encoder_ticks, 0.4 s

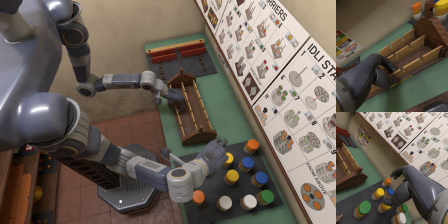R joints 5 16 32 108 45 -93 -55, 479 -265 242, 32 20 -93, 80 48 37, 71, tips 15 4 125, 23 90 126, 6 90 125, -10 40 66, -21 39 60. L joints 12 -7 -30 101 -7 -57 20, 422 65 62, 0 -16 -99, -100 4 -1, 16, tips 15 -31 125, 24 -62 125, 6 -62 125, -10 -41 64, -22 -40 57. Torso joints 753. Base. Camera 308 -485 944, 6 52 -85, 97 -22 -6
2107,2230,2415,3276,2562,991,1425,71,15,4,125,23,90,126,6,90,125,-10,40,66,-21,39,60,2180,1966,1703,3200,1972,1404,2271,16,15,-31,125,24,-62,125,6,-62,125,-10,-41,64,-22,-40,57,753,0,0,2048

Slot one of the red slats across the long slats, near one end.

2107,2230,2415,3276,2562,991,1425,72,15,3,125,23,90,126,6,90,125,-11,40,66,-21,39,59,2159,2002,1649,3319,1847,1230,2504,20,15,-29,125,24,-65,125,6,-64,125,-10,-40,66,-21,-40,59,753,0,0,2048
